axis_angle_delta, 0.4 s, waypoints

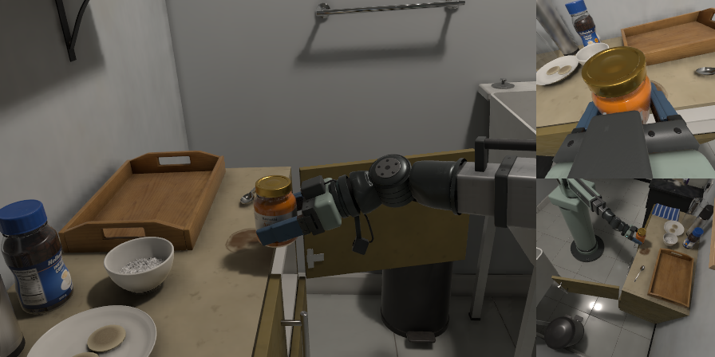R 761 -255 872, 94 0 -34, 0 -100 0, 74. Camera 641 458 1277, 15 -90 -41, -99 -12 -8

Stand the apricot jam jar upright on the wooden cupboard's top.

position: 6.4 7.8 -0.7; rotation: 0.06 -0.72 0.69 0.3; gripper: 6.4
